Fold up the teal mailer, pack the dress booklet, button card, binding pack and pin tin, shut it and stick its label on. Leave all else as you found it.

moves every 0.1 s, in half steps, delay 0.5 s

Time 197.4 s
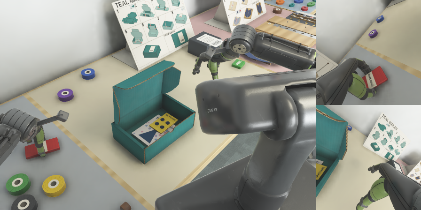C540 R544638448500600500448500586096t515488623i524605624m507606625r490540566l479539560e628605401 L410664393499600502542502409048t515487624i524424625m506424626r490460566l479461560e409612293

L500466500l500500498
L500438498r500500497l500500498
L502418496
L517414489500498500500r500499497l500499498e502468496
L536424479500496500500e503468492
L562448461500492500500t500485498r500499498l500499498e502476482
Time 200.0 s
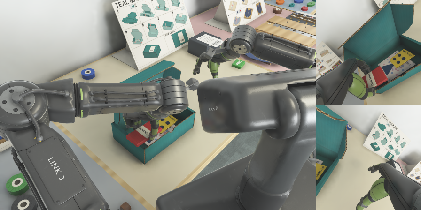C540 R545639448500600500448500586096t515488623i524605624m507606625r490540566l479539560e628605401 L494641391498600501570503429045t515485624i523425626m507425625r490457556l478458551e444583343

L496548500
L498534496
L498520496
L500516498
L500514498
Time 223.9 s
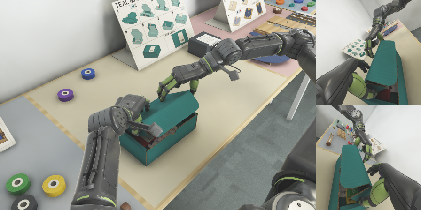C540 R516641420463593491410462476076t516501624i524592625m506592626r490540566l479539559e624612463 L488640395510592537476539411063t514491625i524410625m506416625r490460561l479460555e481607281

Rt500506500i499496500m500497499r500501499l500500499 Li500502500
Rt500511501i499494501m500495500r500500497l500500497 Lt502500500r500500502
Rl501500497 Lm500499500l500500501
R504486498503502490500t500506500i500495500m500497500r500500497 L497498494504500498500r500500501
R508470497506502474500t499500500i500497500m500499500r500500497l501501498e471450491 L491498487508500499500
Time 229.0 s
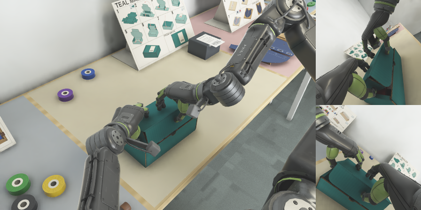C540 R510637402476595521428468562043t515517624i523576625m506574624r490540563l479539556e585572431 L487644392512588546477547415060t516486624i524409625m506413625r490459565l479461559e482613276

hold
R500506504504502502500
R504518500507502507500t501502500r500500501e485500485
R508526497511500511500t501503500
R508524495511500513500t500503500
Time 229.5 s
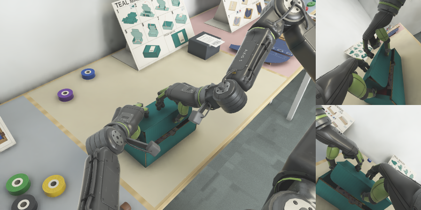C540 R509638402471593524430463561045t515516625i523576625m506576625r490540564l478539559e585572430 L487644392512588546477547415060t516486624i524409625m506413625r490459565l479461559e482613276

R507524495511500513500t500503500
R507526495511500513500m501499500
R504520496504500504500e481530506 Lt499515500i500497500m500494500r500500501l500500501
R502508500489500487500i501498500e505526531 Lt499518500
R500502502478500474500t500503499i501497500m500497499 Lt499520499
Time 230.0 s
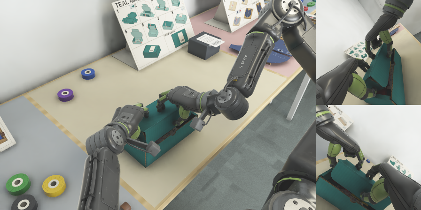C540 R510640401467590529432456559046t516516625i523577625m506576625r490540566l478539559e582572428 L487644392512588546477547415059t516486624i524410625m506413625r490459565l479461559e482613276

R498502502475500470500t499503499 Lt499522499
R498504502475498470500i500496500m500495500 L498512500t499523498
R500504502475498470500t500504500i499497500m500497500 L496506498t499525497
R502508500475500470500t500507499i499496499m499496499r500501498l501500499 L495492493500502498500t499527496
R502510498474500472500m499497499r500500497l501500497 L491474489500502500500t499527495
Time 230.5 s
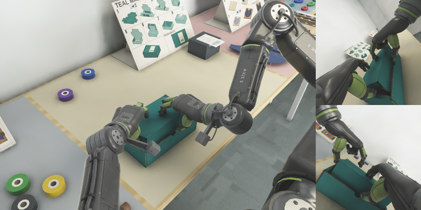C540 R511644400463587532435451558047t516517625i524578625m507579626r490540566l478539559e579577428 L487644392512588546477547415062t516486624i524409625m506409625r490459565l479461559e482612276

R504514500476500472500t500509499i499495500m499496500e503514512 L479456486498500502500t498521495
R508522503478500472500i499495500r500500497 L457440482494500503500t496516495
R504518500484500480500r500500497l500500498 L446444479488500503500t498497500
R504512500491500491500t500501500m500498500l500500498 L442458479486500503500t500486503e497478514
R504512498t499491501i500503500m500502500r499501504l500500502 L453474482490500503500t500484503e497484512
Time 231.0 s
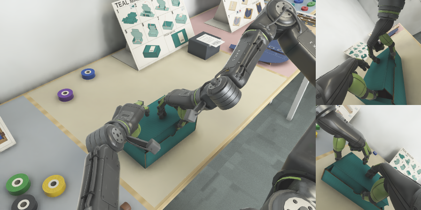C540 R511644399489599509425486565044t516519624i524577625m507578624r490540565l479539559e584579436 L487642392513588545476547415077t518499625i524408625m506407625r490459566l479461559e482612276

R504512498r499501504 L477486490e500494502
R504512498i500504501m500503501 L496494498498500502500t500495501e500496502
Rt500497500i500504501r500500502l500500502
R504512500i501504501m500503501
R504512500498500496500i501505501
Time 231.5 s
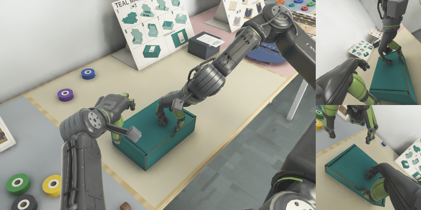C540 R512648399504600495425506566032t516526624i524573625m506574625r491540561l479539555e584582438 L474630386511592538475539411084t515506623i524408625m506407625r490459566l479461559e482608277

Rl500500501
Ri501505501m501503501
Rm501504501
Ri501506501
L500500502
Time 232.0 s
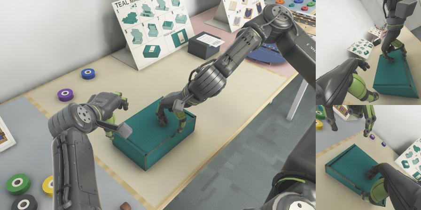C540 R512648399504600496425506566042t515518624i523575625m506575625r490541566l479539559e584583438 L473629385510593536475538411076t515499624i524408625m506407625r490459566l479461559e482607277

Rm500504502
Ri501506502
hold
Ri501507501
R502512500
R500500496498498496500m500504501
R499484492498496498500
R505460488502494504500
R517440491507494509500i499497499m500498499
R534436507515496517500i499495499m500497499e540456504
R550444529518500524500e557456513
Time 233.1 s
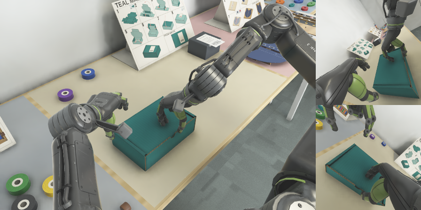C540 R513647398504600496425506566044t515518624i524576626m506577626r490541566l478539560e584582437 L473630385510593536475538411076t515499625i524408625m506407625r490459566l479461559e482607278

R553456541518500522500
R548470544514500519500i500499500
R530484529509500511500
R511494511
R502498500502500500500
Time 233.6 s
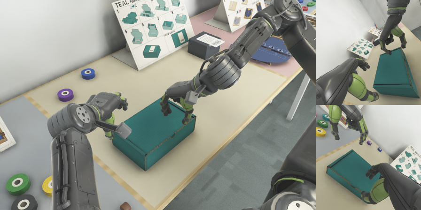C540 R518634400493600505422491563045t515517624i524577625m506577626r490541566l478539560e592574438 L472630385510593536475538411076t515499625i524408625m506407625r490459566l479461559e482607277

hold
hold
hold
hold
hold
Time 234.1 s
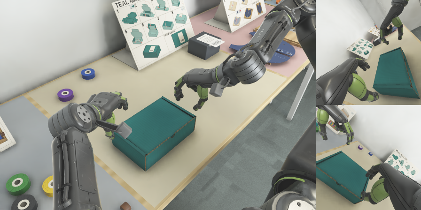C540 R524630406484598513424480561044t515517624i524576625m506577626r490541566l478539560e601572442 L473630386510593536475538411076t515499625i524408625m506407625r490459566l479461559e482607277

R502498502
hold
hold
R504498500
hold
R502494500 L502494500
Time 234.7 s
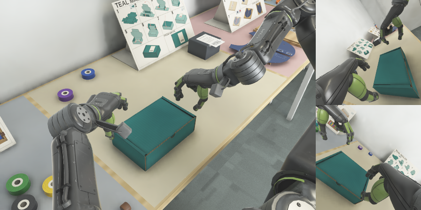C540 R524630406484598513424479561044t515517624i524576625m506577626r490541566l478539560e600572442 L472630386510593536475538411076t515499625i524408625m506407625r490459566l479461559e482607277

R502482500e500482498 L502482500e500486500
R504466500e500464498 L504466500e500468500
R504454500e500456500 L504452500e500456500
R502448500e502456500 L502448500e500454502
R502452500e500458498 L502450500e500458502
R502458500e500460500 L502456500e500462500
R504464500e498462500 L502464500e500464500
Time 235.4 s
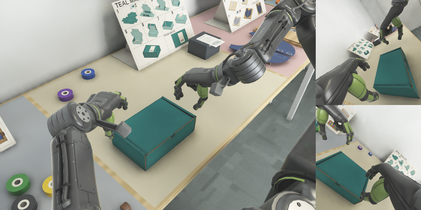C540 R524628406484598513424479561044t515517624i524576625m506577626r490541566l478539560e601568442 L472627386510593536475538411076t515499625i524408625m506407625r490459566l479461559e482604278

R504476500e494468501 L504476500e500468498
Re496486500
R502498498
hold
hold
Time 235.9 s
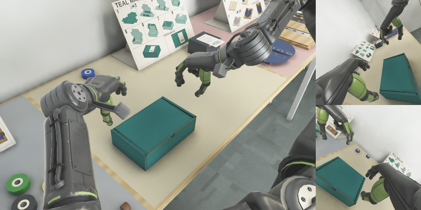C540 R524615407484598513424479561044t515517624i524576625m506577626r490541566l478539560e601556442 L472614386510593536475538411076t515499625i524408625m506407625r490459566l479461559e482592278

hold
B498500500
B491499499
B484498498
B486498499
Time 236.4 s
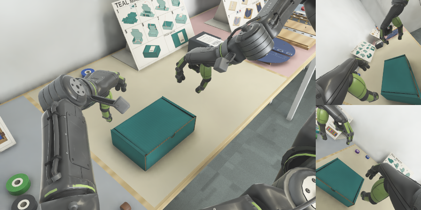C540 R524614406484598513424479561044t515517624i524576625m506577626r490541566l478539560e601554442 L472613386510593536475538411076t515499625i524408625m506407625r490459566l479461559e482591278

hold
hold
hold
hold
hold
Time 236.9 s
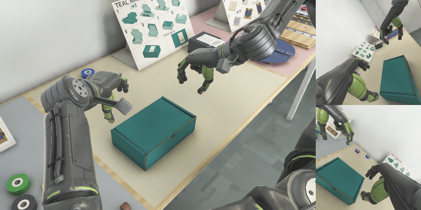C540 R527614405484598513424480562044t515517624i524576625m506577626r490541566l478539560e604554440 L475613384511593536475537411076t515499625i524408625m506407625r490459566l479461559e485591276

hold
hold
hold
hold
hold
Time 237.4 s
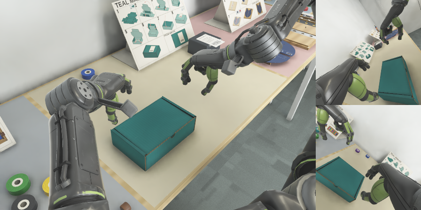C540 R528614404484598513424480562044t515517624i524576625m506577626r490541566l478539560e605555439 L476613383511593536475538411076t515499625i524408625m506407625r490459566l479461559e486591275

R521502532504500504500t500510500i500490500m500489500
R540506568509502511500t501510499i500495500m500495499r500500499l501500499
R554510593511502513500t500503500m500496500r500499500l501500500
R559512606513502515500t500503500i500496500m500496500e604536549
R561514610513502515500e617544544
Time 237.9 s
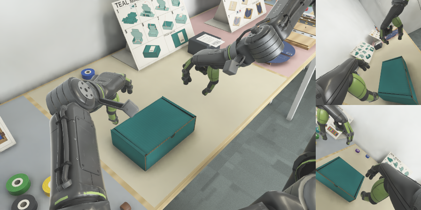C540 R528613404484598513424479562044t515517624i524576625m506577626r490541566l478539560e605554439 L477613383510593536475538411076t515499625i524408625m506407625r490459566l479461559e486591275

R561512608513502515500e621556537
R563514610515504515500t501515496i499493498m500493497r500501499l500500499e626566527
R561514610515504515500t500501500i500499500m500499500r500501500l500499500e627574513
R561516610513502515500t501511497i499495499m500495498r500501498l500500499e629580497
R561514610515502515500t499493502i500503501m500503501r500500501l500500501e620576483
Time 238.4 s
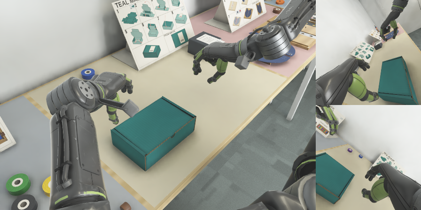C540 R538616423475595521427468560031t515524624i524570625m506570625r490540566l479539559e623561449 L477613383510593536474538411076t515499625i524408625m506407625r490459566l479461559e486591275

R561514610515502515500
R561514610515502515500i501503501r500500501
R561514610513504515500
R561514610513504517500
R559514610515502517500
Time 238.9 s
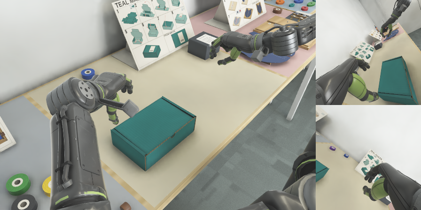C540 R555620456462586534435449556013t516534623i523563625m506563624r490541565l479539559e665583453 L477613383510593536475538411076t515499625i524408625m506407625r490459566l479461559e486591275

R557514607515502515500
R554512597513502515500
R549510587511502513500
R541514580511502511500
R533520575509502511500
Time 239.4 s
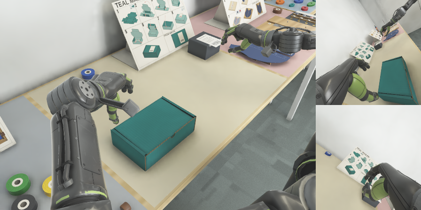C540 R571624487451574546445433550023t514527624i524566626m506566625r490540566l479539560e685599443 L477613383510593536474538411076t515499625i524408625m506407625r490459566l479461559e486591275

R526528571509502509500
R511540557505502507500
R494550540504500504500
R490538521
hold
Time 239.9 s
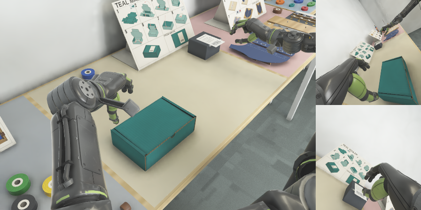C540 R584628513443562554455422543023t514527624i524566626m506566625r490540566l479539560e687600442 L477613383510593536474538411076t515499625i524408625m506407625r490459566l479461559e486591275

R500498498
hold
R500496498
hold
hold
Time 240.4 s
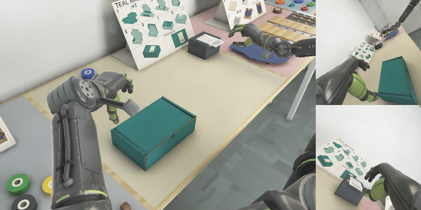C540 R585638525441558556458418540023t514527624i524566626m506566625r490540566l479539560e679600448 L477613384510593536474537411076t515499625i524408625m506407625r490459566l479461559e486591275

R496496496
hold
hold
hold
R493516505
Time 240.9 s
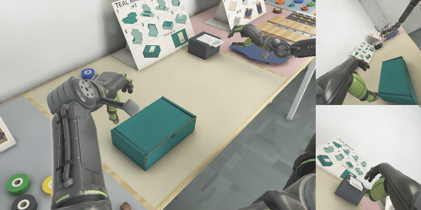C540 R585638525441558557458418540023t514527624i524566626m506566625r490540566l479539560e679600448 L477613383510593536474537411076t515499625i524408625m506407625r490459566l479461559e486591275

R483534513e468512519 Le500500498
R474542518e458522520
R472540522
R470526525
R470512525
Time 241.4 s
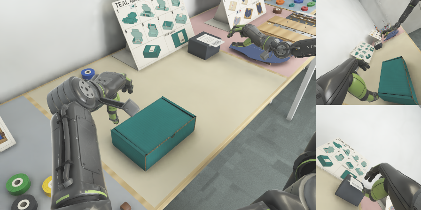C540 R584639526441558557458418540023t514527624i524566626m506566625r490540566l479539560e677600449 L477613383510593536474538411076t515499625i524408625m506407625r490459566l479461559e486591275

R476504522
R480500516
R489498509
hold
hold
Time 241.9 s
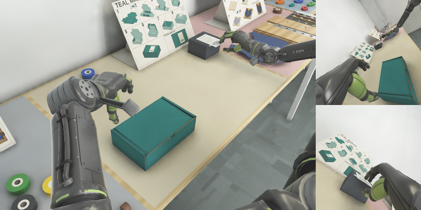C540 R576649532441558556458418540023t514527624i524566626m506566625r490540566l479539560e665604454 L477613383510593536474537411076t515499625i524408625m506407625r490459566l479461559e486590275

hold
hold
hold
R502496498
hold
hold
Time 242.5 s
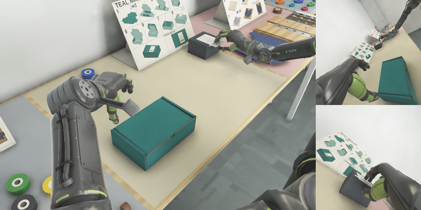C540 R573649535441558557458418540023t514527624i524566626m506566625r490540566l479539560e662605456 L477613383510593536474537411076t515499625i524408625m506407625r490459566l479461559e486590275

hold
R500498498t501506500i500494500m500496501
hold
Ri500494500m500495500
Rt500505500i500494500m500494500
Rt500504500i500494500m500494500
Rt500504500i500494500m500494500
Rt500505500i499499499m500499499
Rt500505500
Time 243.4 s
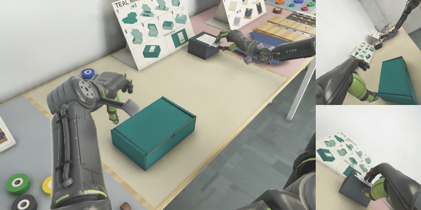C540 R574649535441558557458418540015t515532624i524561626m506563626r490540566l479539560e662605455 L477613383510593536474537411076t515499625i524408625m506407625r490459566l479461559e486590275

R500500498500500500500t500505500
Rt500503499i499494499m500496499l500500499
Rt500506497i499491498m499493498r500500497l500500498
Rt501510495i499490497m499491497l501500497
Ri499492497r500500497
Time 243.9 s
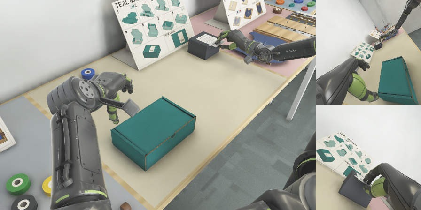C540 R574649535441558557459418540005t515538625i524557626m507557626r490540566l479539560e662605455 L477613383510593536474538411076t515499625i524408625m506407625r490459566l479461559e486590275

Rm500493497r500500497l501501497
Rt501509497r500500497
R502504496r500500497l500500498
Rr500500497l500500498
R502502496
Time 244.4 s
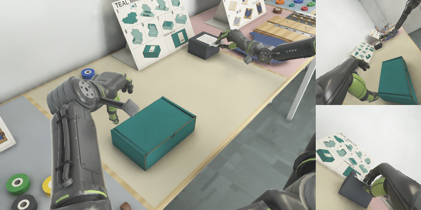C540 R573648535441557557459418540001t515540624i524555625m506556625r490540563l479539557e662605456 L477613383510593536474538411076t515499625i524408625m506407625r490459566l479461559e486590275

R502496496r500501497l500501498
R500488498
R500480498
R498474500m499495498r500501498l500501498
R498466502
R496462504
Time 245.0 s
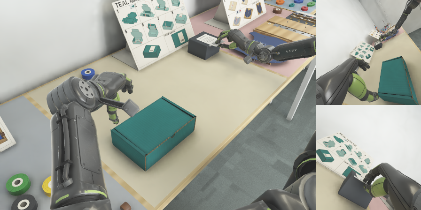C540 R573648535441557557459418540000t516540623i524555625m507556625r490540559l479540554e662605455 L477613383510593536474537411076t515499625i524408625m506407625r490459566l479461559e486590275

R493462505r499502499
R489460509
R487460513
R487454511
R491450507
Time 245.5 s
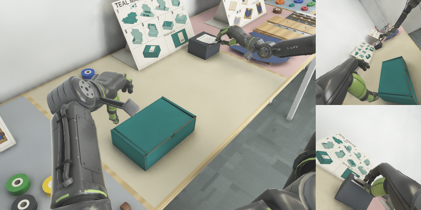C540 R573642536441558557459418540000t515541623i524553625m506553625r490542556l478541551e663603455 L477613383510593536474537411076t515499625i524408625m506407625r490459566l479461559e486590275

R502442498e512478497 Le500500502
R515434485
R524434476
R527442472
R520460478
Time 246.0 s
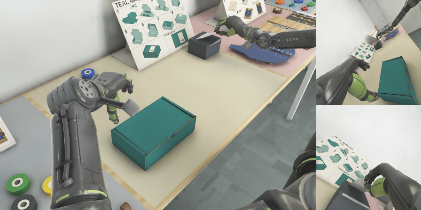C540 R570632539441558557458418540000t515542623i524553625m506553625r490543555l478542551e662600455 L477613383510593536474537411076t515499625i524408625m506407625r490459566l479461559e486590275

R509482489
hold
hold
R500496498
hold
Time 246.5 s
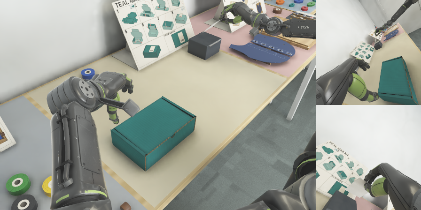C540 R574617535441558557459418540000t515542623i524552625m506553625r490543555l478542551e670596452 L477613383510593536474538411076t515499625i524408625m506407625r490459566l479461559e486590275

hold
hold
B498499501
hold
hold
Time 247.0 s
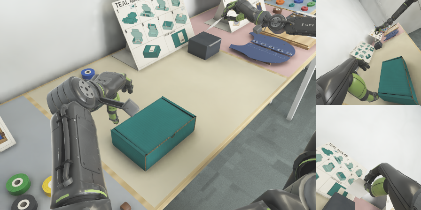C540 R575615534441558557458418540000t515542623i524553625m506553625r490543555l478542551e672596451 L477613383510593536474537411076t515499625i524408625m506407625r490459566l479461559e486590275

hold
hold
hold
hold
hold
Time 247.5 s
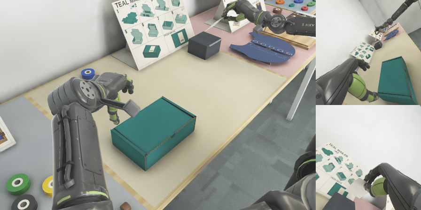C540 R575615534441558557458418540000t515542623i524553625m506553625r490543555l478542551e672596451 L478613383510593536475537411076t515499625i524408625m506407625r490459566l479461559e486590274

R483496464 L500504500498504502500t500490500i500512500m500511500
R462498428 L500512504496506504500t500489500i500514500m500512500
R450498405 L499516506494506503500t500489500i500513500m500512500
R445500393500502500500 L499516506494508503500t500490500i500512500m500512500
R440500386 L499514506494508503500t500490500i500512500m500512500
R440500384 L499514506494508503500t500491500i500511500m500512500
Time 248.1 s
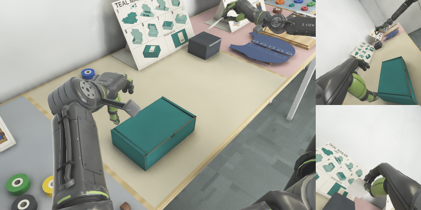C540 R575615533441557557459418540000t515542623i524552625m506553625r490543555l478542551e673595451 L478613383510593536474537411076t515499625i524408625m506408625r490459566l479461559e486590275

R440500384498500502500 L501514506494508503500t500490500i500504500m500505500
R442500386e446480519 L499514506494508503500t500497500i500503500m500504500
R442500386e428474522 L499518506492508503500t500496500i500501500
R440498388500502500500e414478524 L499520508492510503500t500497499i500502500
R440500386e396482521 L501520510492510505500t501487497i499506499m500506498r500500498l500500498
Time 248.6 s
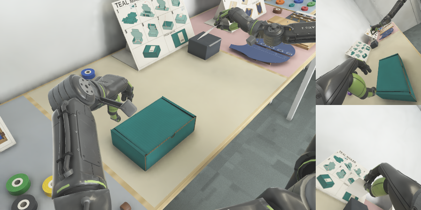C540 R560616506441557557459418540000t515542623i524552625m506553625r490543555l478542551e670592452 L477617385509595530467531411038t515482625i524430625m506428625r490459566l479461559e485590280

R442502386e386484514 L501524510490510505500t500495499i500501500m500502499r500501500l500501500
R442500386500500502500e375488505 L501524510490512505500t501490498i499504499m500505498r500500498l500500498
R442498388500502502500e364492494 L501520510492512505500t500505501i500497500m500497501r500500502l500500501
R442502388e363498484 L501522510492510505500r500500501
R442500386e362502470 L501520510492510505500i501496501
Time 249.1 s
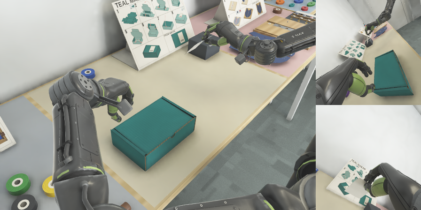C540 R543616475442558557460418542000t515542623i524552625m506553625r490543555l478542551e649587458 L477623387508597522458523412025t515474624i524434625m506434625r490459566l479461559e483590287

R442500386e363508456 L501518508492510505500
R442498386500502502500e368514444 L501516508492508505500
R442498386e376514431 L501514508494506503500
R443502391e390518426 L501514506494506503500
R448508403e408522426 L503512508494508503500
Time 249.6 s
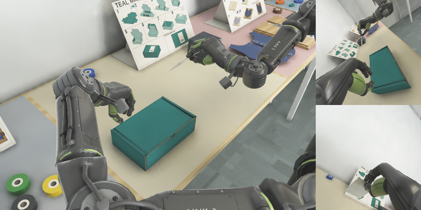C540 R527617444442558557461418542000t515542623i524552625m506553625r490543555l478542551e613586455 L476630390506599512449513415021t515471624i523435625m506435625r490460566l478461559e482590295

R458520426e433524440 L503514508494508503500
R471530461498500502500e461526462 L503516508494508503500
R483532488 L501512508494506503500
R494522499 L503506506496504504500
hold
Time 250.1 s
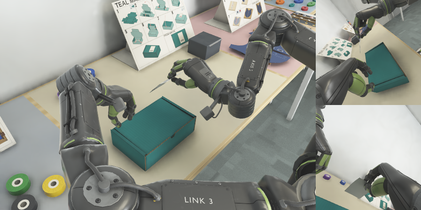C540 R512618416442557558462418543000t515542623i524552625m506553625r490543555l478542551e586589441 L476634392503600505443506418023t515472624i524434625m506434625r490460566l478461559e482590300

hold
hold
Rt500507498i499496499
hold
R504498502 L504498500
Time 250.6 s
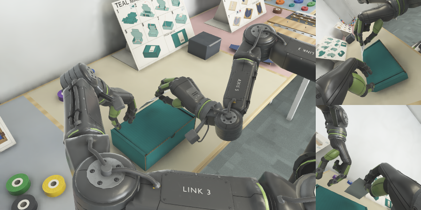C540 R504625407442557558463418544000t515542623i524552625m506553625r490543555l478542551e576595432 L476638394500600500438500422023t515472624i524434625m506434625r490460566l478461559e482591306

R504498504
R504498502i498495498m500495498 L504496498
hold
hold
hold
